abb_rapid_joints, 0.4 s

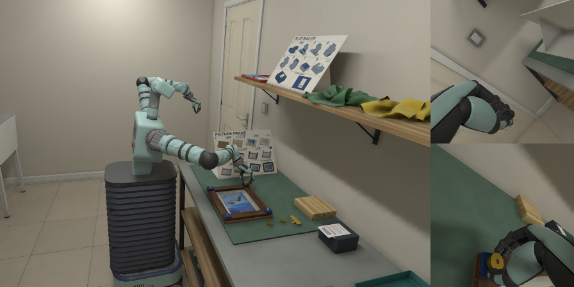R joints 69 70 -66 108 77 -99 124, 549 -310 897, -1 0 -100, 81 -58 0, 24, tips 12 21 104, 20 57 105, 5 58 105. L joints 36 140 -18 120 139 -53 35, 411 362 1155, 1 0 -100, -100 3 -1, 0, tips 12 -36 104, 20 -41 105, 6 -43 105. Torso joints 220. Base. Camera -103 -1666 1635, 30 90 -33, 95 -30 5
T_ROB_R: MoveAbsJ [68.7,70.5,-65.5,108.0,76.9,-99.0,123.9], vmax, fine, tool0;
T_ROB_R: g_MoveTo 23.8;
T_ROB_R: Set_thumb [11.6,21.3,104.0];
T_ROB_R: Set_index [20.0,57.4,104.7];
T_ROB_R: Set_middle [5.4,58.1,104.6];
T_ROB_L: MoveAbsJ [36.3,140.2,-18.2,120.4,138.9,-53.0,35.4], vmax, fine, tool0;
T_ROB_L: g_MoveTo 0.0;
T_ROB_L: Set_thumb [11.7,-36.0,103.9];
T_ROB_L: Set_index [19.9,-41.5,105.4];
T_ROB_L: Set_middle [5.5,-43.4,104.8];
Set_torso [219.5];
Set_base [0.0,0.0,0.0];

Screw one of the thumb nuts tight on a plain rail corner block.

T_ROB_R: MoveAbsJ [62.0,80.2,-61.7,105.5,79.3,-54.6,52.3], vmax, fine, tool0;
T_ROB_R: g_MoveTo 31.0;
T_ROB_R: Set_thumb [12.5,17.0,104.0];
T_ROB_R: Set_index [20.0,60.6,104.7];
T_ROB_R: Set_middle [5.4,61.3,104.7];
T_ROB_L: MoveAbsJ [35.9,140.1,-18.0,120.4,138.7,-52.9,35.5], vmax, fine, tool0;
T_ROB_L: Set_thumb [12.1,-38.6,102.9];
T_ROB_L: Set_index [19.4,-39.8,105.1];
T_ROB_L: Set_middle [5.6,-41.4,104.2];
Set_base [0.1,0.0,0.0];
